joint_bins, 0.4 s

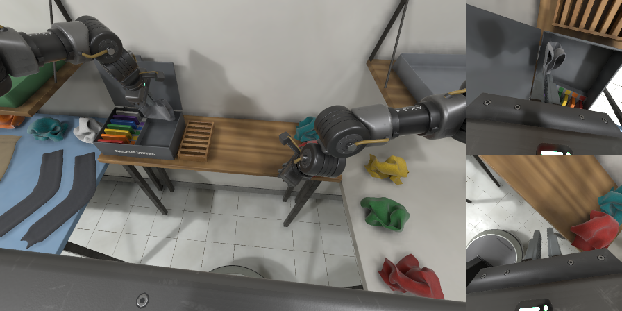R joints 87 26 -108 124 -65 -39 125, 478 -121 125, 42 19 -89, 79 -56 25, 13. L joints 97 38 -112 74 -57 -3 37, 693 373 181, 37 0 -93, -93 0 -37, 4. Torso joints 793. Base. Head 6 54. Camera 123 7 679, 58 6 -81, 10 -99 0

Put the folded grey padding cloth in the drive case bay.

128 128 128 128 128 128 128 31 115 125 128 118 139 125 123 3 128 128 128 128 128 128
